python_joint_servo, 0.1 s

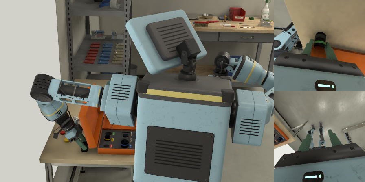R joints 97 37 -70 119 -81 107 -97, 355 -142 297, 0 0 -100, 1 -100 0, 58. L joints 50 104 -91 104 -38 46 62, 197 496 35, 11 -56 -82, 98 19 0, 40. Torso joints 513. Base. Camera -1269 -52 1052, 89 17 -41, 20 -98 3
right.servo_j([1.701, 0.641, -1.217, 2.078, -1.415, 1.876, -1.692])
right.gripper.move(0.058)
left.servo_j([0.865, 1.807, -1.586, 1.807, -0.671, 0.795, 1.076])
left.gripper.move(0.040)
torso.move(0.513)
base.move(0.000, 0.000, 0.000)

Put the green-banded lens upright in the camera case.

left.gripper.move(0.035)
